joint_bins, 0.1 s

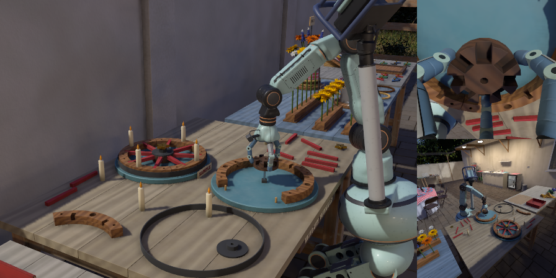R joints -40 2 119 -9 51 97, 284 234 102, 0 0 -100, 62 -79 0, 86, tips 0 -54 147, 42 24 146, -44 25 147. Torso joints 158. Base. Camera -268 1702 753, 45 -83 -34, -88 -48 1

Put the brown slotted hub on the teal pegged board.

128 129 128 128 127 128 128 128 128 128 128 128 128 128 128 128 128 128 128 128
